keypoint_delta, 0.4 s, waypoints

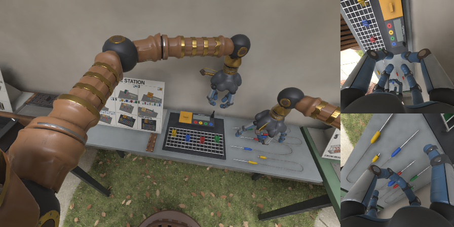R 458 694 418, 1 100 0, 17 -1 99, 0, tips 0 -6 161, 102 0 182, 0 8 161, -110 0 179. L 245 557 545, 0 100 0, -39 0 92, 37, tips 0 28 179, 28 0 179, 0 -28 179, -29 0 179. Base. Camera 769, 0 77 64, 100 0 0

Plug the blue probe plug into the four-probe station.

R463489492556494518539494517t500501499i500500500m500497498r500500500 L500500500504500490495500510t500494498i491500497m500509497r510500497 B500500500
